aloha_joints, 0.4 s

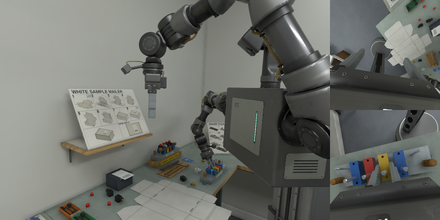R joints 55 98 -122 97 -49 16 123, 17 -602 62, -38 32 -87, 64 77 0, 25. L joints 155 -6 -135 96 -27 59 -160, 457 9 522, 0 0 -100, 0 -100 0, 110. Torso joints 839. Camera 467 640 605, -8 -99 -12, -100 8 3
[2.697, -0.108, -2.356, 1.674, -0.470, 1.025, -2.787, 1.00, 0.965, 1.714, -2.124, 1.685, -0.848, 0.271, 2.140, 0.23, 0.839]

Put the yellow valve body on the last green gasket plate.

[2.698, -0.108, -2.355, 1.675, -0.470, 1.025, -2.787, 1.00, 0.961, 1.707, -2.129, 1.677, -0.837, 0.274, 2.141, 0.18, 0.838]
